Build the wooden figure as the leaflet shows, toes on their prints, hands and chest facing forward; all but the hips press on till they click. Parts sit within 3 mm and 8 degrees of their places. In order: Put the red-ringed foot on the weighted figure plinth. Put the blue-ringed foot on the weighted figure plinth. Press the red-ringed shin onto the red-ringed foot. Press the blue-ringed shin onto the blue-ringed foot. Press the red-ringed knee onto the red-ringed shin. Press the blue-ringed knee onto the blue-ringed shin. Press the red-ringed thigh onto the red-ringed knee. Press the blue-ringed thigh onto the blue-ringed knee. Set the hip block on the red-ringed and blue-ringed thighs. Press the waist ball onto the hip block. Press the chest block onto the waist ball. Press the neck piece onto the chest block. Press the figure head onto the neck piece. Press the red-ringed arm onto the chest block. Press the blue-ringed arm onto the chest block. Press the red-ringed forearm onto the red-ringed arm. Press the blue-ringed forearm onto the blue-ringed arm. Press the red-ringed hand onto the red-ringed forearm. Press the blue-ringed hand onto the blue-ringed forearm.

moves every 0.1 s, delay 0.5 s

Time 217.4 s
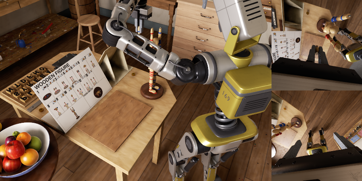C544 R598615519500600500596500527110e661575486 L509637504500600500586500448011e485603442

L513502506
hold
hold
hold
hold
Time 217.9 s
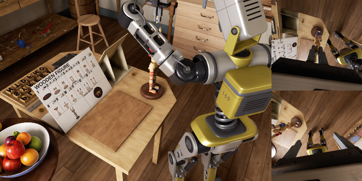C544 R598615519500600500596500527110e661575486 L531633516500600499586500449011e498596456

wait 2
L499508498500501500500
L499515497
L499516498
L500513500
L500508500
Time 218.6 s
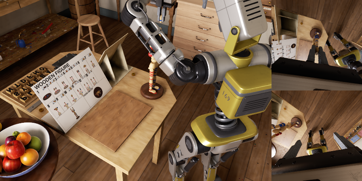C544 R598615519500600500596500527110e661575486 L533633517500600500586500450011e498596456

hold
hold
hold
L500504500
L500508500
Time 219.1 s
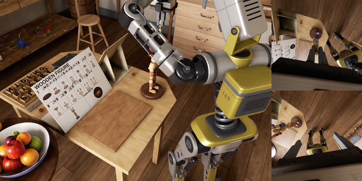C544 R598615519500600500596500527110e661575486 L533640516500600500586500449011e496599456

L500509500
L500511500
L499512500
hold
hold
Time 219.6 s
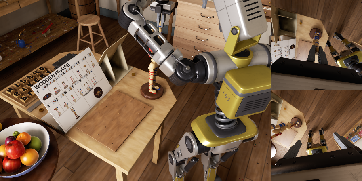C544 R598615519500600500596500527110e661575486 L533641516500600501586500449011e495600456

L498507500
L498504500
L499500500
L500498499
L500497499
